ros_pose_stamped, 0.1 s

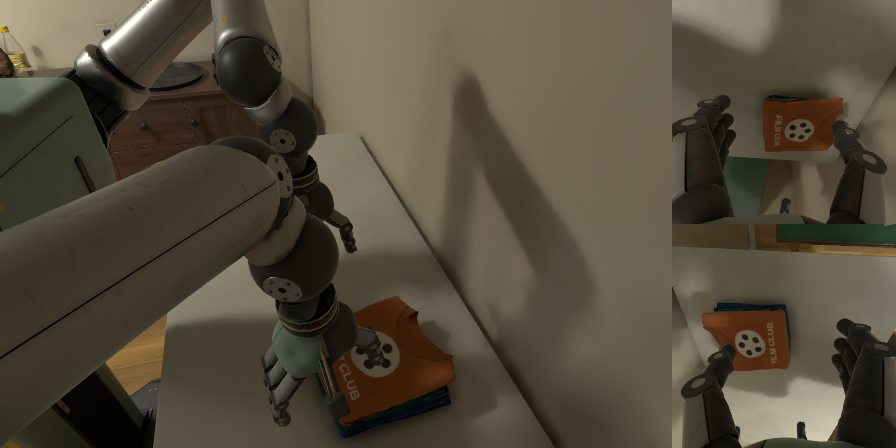R 487 -172 202, 10 7 -99, -93 -34 -12, 116, tips 0 -67 145, 23 67 147, 0 66 147, -23 67 147. L 464 34 212, 9 0 -100, 94 34 9, 116, tips 0 67 145, 23 -68 147, 0 -67 147, -23 -67 147. Base. Camera 496 -426 666, 1 77 -64, 100 -2 -1
right_pose: {position: {x: 0.4874, y: -0.1717, z: 0.2019}, orientation: {x: -0.818, y: 0.571, z: -0.023, w: 0.059}}
right_gripper: {position: 0.1162}
right_thumb: {thumb_x: 0.0000, thumb_y: -0.0674, thumb_z: 0.1452}
right_index: {index_x: 0.0230, index_y: 0.0667, index_z: 0.1466}
right_middle: {middle_x: 0.0000, middle_y: 0.0665, middle_z: 0.1466}
right_ring: {ring_x: -0.0230, ring_y: 0.0665, ring_z: 0.1467}
left_pose: {position: {x: 0.4641, y: 0.0344, z: 0.2118}, orientation: {x: 0.576, y: 0.816, z: 0.026, w: 0.037}}
left_gripper: {position: 0.1164}
left_thumb: {thumb_x: 0.0000, thumb_y: 0.0669, thumb_z: 0.1454}
left_index: {index_x: 0.0230, index_y: -0.0676, index_z: 0.1471}
left_middle: {middle_x: 0.0000, middle_y: -0.0672, middle_z: 0.1471}
left_ring: {ring_x: -0.0230, ring_y: -0.0673, ring_z: 0.1470}
base: {forward: 0.0000, left: 0.0000, turn_left: 0.000}

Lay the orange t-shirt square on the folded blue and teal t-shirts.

right_pose: {position: {x: 0.4886, y: -0.1744, z: 0.2090}, orientation: {x: -0.819, y: 0.571, z: -0.021, w: 0.053}}
right_gripper: {position: 0.1261}
right_thumb: {thumb_x: 0.0000, thumb_y: -0.0745, thumb_z: 0.1452}
right_index: {index_x: 0.0230, index_y: 0.0740, index_z: 0.1460}
right_middle: {middle_x: 0.0000, middle_y: 0.0740, middle_z: 0.1460}
right_ring: {ring_x: -0.0230, ring_y: 0.0735, ring_z: 0.1467}
left_pose: {position: {x: 0.4737, y: 0.0534, z: 0.2191}, orientation: {x: 0.577, y: 0.816, z: 0.024, w: 0.034}}
left_gripper: {position: 0.1261}
left_thumb: {thumb_x: 0.0000, thumb_y: 0.0737, thumb_z: 0.1454}
left_index: {index_x: 0.0230, index_y: -0.0736, index_z: 0.1461}
left_middle: {middle_x: 0.0000, middle_y: -0.0742, middle_z: 0.1461}
left_ring: {ring_x: -0.0230, ring_y: -0.0742, ring_z: 0.1460}
base: {forward: 0.0000, left: -0.0001, turn_left: 0.000}
